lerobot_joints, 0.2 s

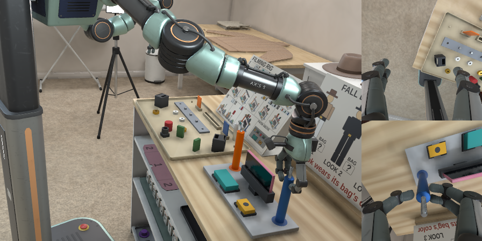R joints 12 61 41 61 -77 -103, 339 -746 130, 0 0 -100, 50 86 0, 26, tips 0 -22 129, 12 21 131, -12 21 131. L joints 33 -8 83 -7 -115 91, 567 183 218, 0 0 -100, 0 -100 0, 126, tips 0 75 145, 12 -74 147, -12 -74 147. Torso joints 846. Base. Camera -386 -1187 643, 57 71 -41, 80 -60 8
{"right_j1.pos": 12.2, "right_j2.pos": 61.2, "right_j3.pos": 40.7, "right_j4.pos": 61.5, "right_j5.pos": -77.3, "right_j6.pos": -102.8, "right_grip.pos": 21, "right_thumb_x.pos": 0.0, "right_thumb_y.pos": -22.2, "right_thumb_z.pos": 129.1, "right_index_x.pos": 11.5, "right_index_y.pos": 21.1, "right_index_z.pos": 130.9, "right_middle_x.pos": -11.5, "right_middle_y.pos": 21.0, "right_middle_z.pos": 130.8, "left_j1.pos": 32.5, "left_j2.pos": -7.8, "left_j3.pos": 83.1, "left_j4.pos": -7.2, "left_j5.pos": -115.3, "left_j6.pos": 91.1, "left_grip.pos": 100, "left_thumb_x.pos": 0.0, "left_thumb_y.pos": 75.1, "left_thumb_z.pos": 145.5, "left_index_x.pos": 11.5, "left_index_y.pos": -74.1, "left_index_z.pos": 146.5, "left_middle_x.pos": -11.5, "left_middle_y.pos": -74.1, "left_middle_z.pos": 146.5, "t1.pos": 845.7, "forward.pos": 0.0, "left.pos": 0.0, "turn_left.pos": 0.0}

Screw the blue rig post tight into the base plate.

{"right_j1.pos": 11.9, "right_j2.pos": 61.3, "right_j3.pos": 41.0, "right_j4.pos": 61.7, "right_j5.pos": -76.9, "right_j6.pos": -130.6, "right_grip.pos": 20, "right_thumb_x.pos": 0.0, "right_thumb_y.pos": -22.1, "right_thumb_z.pos": 129.1, "right_index_x.pos": 11.5, "right_index_y.pos": 20.6, "right_index_z.pos": 130.8, "right_middle_x.pos": -11.5, "right_middle_y.pos": 21.4, "right_middle_z.pos": 130.7, "left_j1.pos": 32.5, "left_j2.pos": -7.8, "left_j3.pos": 83.1, "left_j4.pos": -7.2, "left_j5.pos": -115.3, "left_j6.pos": 91.1, "left_grip.pos": 100, "left_thumb_x.pos": 0.0, "left_thumb_y.pos": 75.2, "left_thumb_z.pos": 145.4, "left_index_x.pos": 11.5, "left_index_y.pos": -74.1, "left_index_z.pos": 146.5, "left_middle_x.pos": -11.5, "left_middle_y.pos": -74.1, "left_middle_z.pos": 146.5, "t1.pos": 845.7, "forward.pos": 0.0, "left.pos": 0.1, "turn_left.pos": 0.0}
